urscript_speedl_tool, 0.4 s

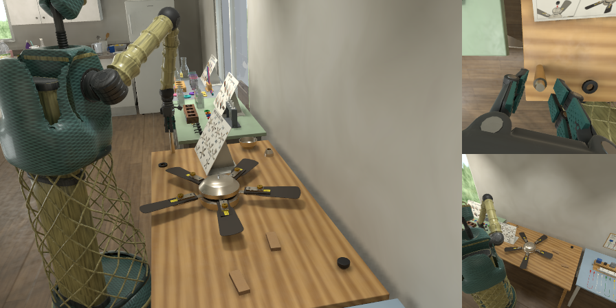R -409 782 2328, 0 100 0, -10 0 -100, 48. Base. Camera 1708, -2 39 92, 100 4 0

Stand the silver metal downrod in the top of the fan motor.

speedl(in_tool([0.003, 0.006, 0.112, 0.00, 0.00, -0.01]), a=5)
rq_move(146)
set_base([0.000, 0.000, 0.000])
